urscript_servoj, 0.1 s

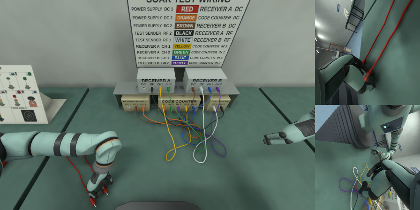R joints -3 75 27 119 155 -108 -53, 332 -353 200, 31 12 -94, -34 94 1, 9, tips 15 24 90, 15 55 92, 5 37 62. L joints 59 57 -80 126 -125 119 -9, 225 197 1, -24 -25 -94, 71 -70 0, 4, tips 15 -27 91, 15 -50 92, 6 -36 62. Torso joints 229. Base. Head 0 39. Camera 151 -1 553, 68 0 -73, 0 -100 0
servoj([-0.0541, 1.3054, 0.4691, 2.0793, 2.7078, -1.8912, -0.9241]) # right
rq_move(228) # right
set_thumb([0.015, 0.024, 0.090]) # right
set_index([0.015, 0.055, 0.092]) # right
set_middle([0.005, 0.037, 0.062]) # right
servoj([1.0266, 0.9902, -1.3977, 2.1991, -2.1841, 2.0699, -0.1558]) # left
rq_move(243) # left
set_thumb([0.015, -0.027, 0.091]) # left
set_index([0.015, -0.050, 0.092]) # left
set_middle([0.006, -0.036, 0.062]) # left
set_torso([0.229])
set_base([0.000, 0.000, 0.0000])
set_head([0.0004, 0.6806])

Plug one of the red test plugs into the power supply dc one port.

servoj([-0.0535, 1.3055, 0.4681, 2.0791, 2.7074, -1.8909, -0.9241]) # right
rq_move(229) # right
set_thumb([0.015, 0.025, 0.090]) # right
set_index([0.014, 0.054, 0.092]) # right
set_middle([0.005, 0.036, 0.062]) # right
servoj([1.0267, 0.9905, -1.3976, 2.1988, -2.1838, 2.0698, -0.1567]) # left
rq_move(247) # left
set_thumb([0.015, -0.026, 0.090]) # left
set_index([0.015, -0.049, 0.091]) # left
